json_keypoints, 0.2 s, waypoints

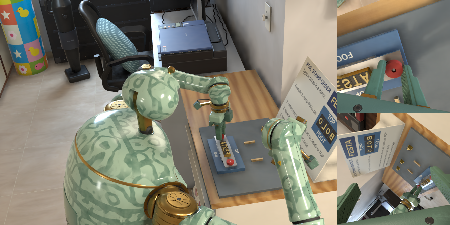R 504 -162 322, 53 53 -66, -68 -21 -71, 110. L 509 299 57, 0 0 -100, 72 70 0, 25. Camera -98 -987 1096, 25 80 -54, 93 -36 -10
{"right": {"points": [440.4, -225.3, 401.5, 547.8, -148.0, 368.1, 459.9, -175.0, 276.2]}, "left": {"points": [508.3, 298.7, 177.1, 524.9, 314.5, 57.1, 492.4, 283.1, 57.0]}}

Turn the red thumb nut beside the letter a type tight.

{"right": {"points": [441.6, -226.4, 401.5, 548.4, -148.2, 368.2, 460.5, -175.4, 276.4]}, "left": {"points": [508.8, 298.5, 176.8, 517.6, 303.9, 56.8, 500.7, 293.1, 56.7]}}
